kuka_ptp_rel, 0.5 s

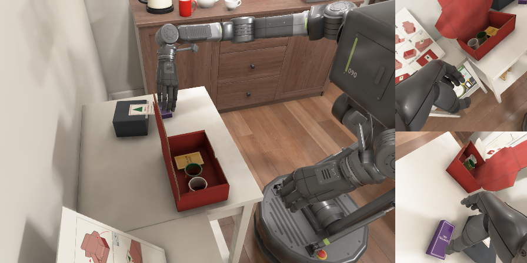R joints 75 40 -57 54 101 -79 -85, 618 -284 860, 20 0 -98, 3 100 1, 96, tips 15 -11 124, 21 103 125, 4 105 125, -13 105 122, -27 100 105. L joints 37 66 -23 131 67 -75 38, 410 239 916, -4 -17 -99, -97 26 0, 34, tips 15 -22 125, 21 -72 126, 4 -72 126, -12 -72 122, -27 -74 109. Torso joints 234. Base. Camera 736 518 1444, -20 -71 -68, -96 27 0

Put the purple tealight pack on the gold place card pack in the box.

R: PTP_REL {A1 0.48, A2 -0.76, A3 0.26, A4 -2.63, A5 0.11, A6 -1.27, A7 -2.76}
L: PTP_REL {A1 -0.01, A2 0.03, A3 0.02, A4 0.05, A5 0.00, A6 0.00, A7 0.04}
L: GRIP(34.8)
